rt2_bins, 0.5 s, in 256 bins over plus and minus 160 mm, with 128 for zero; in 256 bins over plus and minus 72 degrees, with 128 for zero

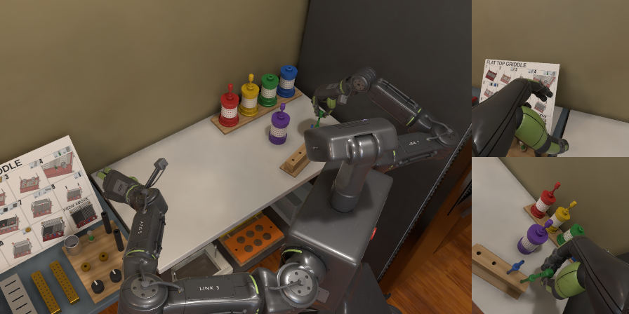R 233 -532 1026, 0 0 -100, 99 -12 0, 8, tips 14 32 124, 24 54 126, 6 56 125, -10 43 56, -22 42 51. L 606 93 1085, 39 -52 -76, -92 -25 -30, 80, tips 15 1 124, 23 -95 125, 6 -94 125, -10 -40 66, -22 -39 60. Base. Camera -28 694 2148, 28 -60 -75, -88 -48 5

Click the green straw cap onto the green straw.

0 128 129 128 128 128 128 255 128 128 128 128 128 128 128 128 128 128 128 128 128 128 128 128 128 128 128 128 128 41 128 128 128 128 128 128 128 128 128 128 128 128 128 128 128 128 128 128
